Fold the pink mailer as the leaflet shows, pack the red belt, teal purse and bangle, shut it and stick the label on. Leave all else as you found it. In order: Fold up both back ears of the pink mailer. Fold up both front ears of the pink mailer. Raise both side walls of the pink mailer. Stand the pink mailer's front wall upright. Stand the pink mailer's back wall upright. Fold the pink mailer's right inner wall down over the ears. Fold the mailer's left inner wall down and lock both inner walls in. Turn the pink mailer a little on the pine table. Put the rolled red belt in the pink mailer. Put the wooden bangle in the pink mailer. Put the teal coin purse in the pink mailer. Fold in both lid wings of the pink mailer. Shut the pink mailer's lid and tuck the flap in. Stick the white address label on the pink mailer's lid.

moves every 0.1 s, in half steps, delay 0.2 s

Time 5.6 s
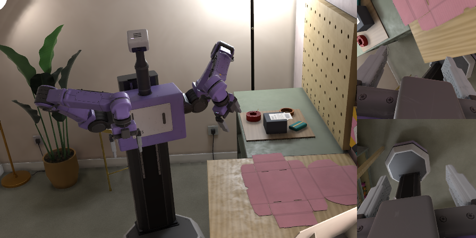C525 R431705618500600500404500471094e350649650 L541691645533587537443550435094e538634703

B500500417
B500500420
B500500424
B500500429
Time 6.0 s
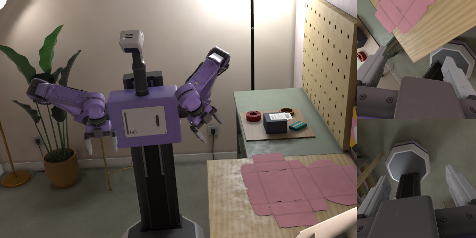C525 R405705624500600500400500496094e334649675 L519690623541587528428550452094e530634680

B500500433
B500500438
B500500444
R501498498 L502500501 B500500451
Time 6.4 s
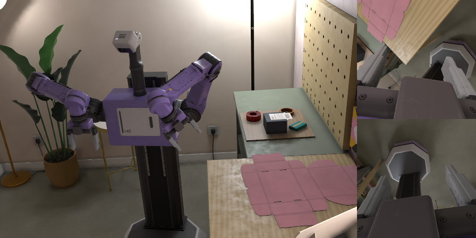C525 R382705636500600500402500520094e326649699 L492690607547587517419550470094e519634662

B500500457
B500500464
R503500499 B500500471
L502500501 B500500478
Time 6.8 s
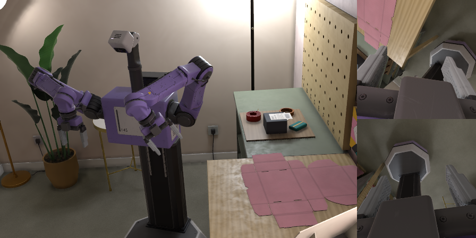C525 R369705645500600500406500535094e324649716 L474690601549587510415550483094e509634651

B500500485
R503500499 L504500501
B504500503
B513500515
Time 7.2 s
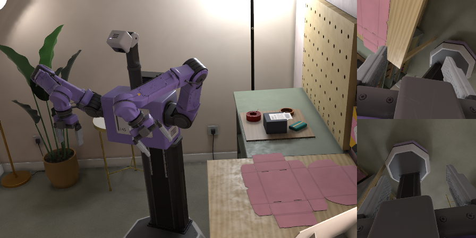C525 R364705651500600500409500541094e324648724 L466690599550587506414550489094e504634647

B525501527
L499504491 B536501539
B546502548
R501502492 L502504494 B554503556
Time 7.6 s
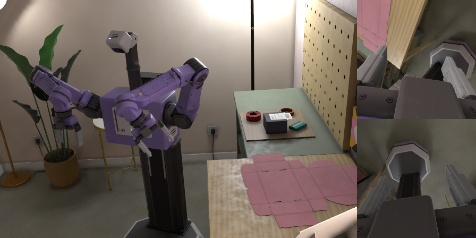C525 R365704644500600499407500538094e322648715 L469690597549587508415550485094e505634645

B561503564
B565504567
L503500497500498500500 B568504571
B569505572
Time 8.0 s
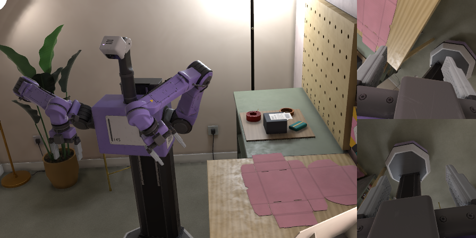C525 R371705612500600500403500523094e318648676 L481690581547587516418550472094e509634635

L503500499 B567505570
B564504567
B559504559
B552503553
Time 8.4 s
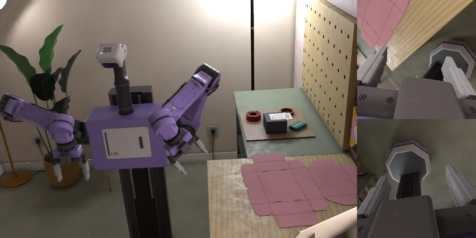C525 R385705576500600500400500504094e321648623 L498690566544587525425550457094e517634625

B543502545
B533502534
R497498507 B523501523
L496496505 B511501511
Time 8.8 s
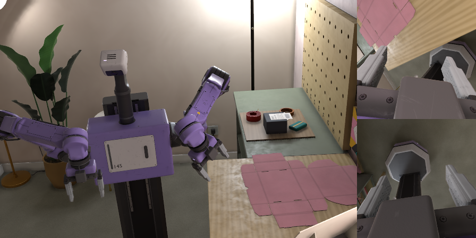C525 R405705543500600500401500486094e331648584 L519691555538587533434550444094e524634617

R495498507 L494496504500502500500 B503501504
B501501509
L497498503 B502501517
B504501525
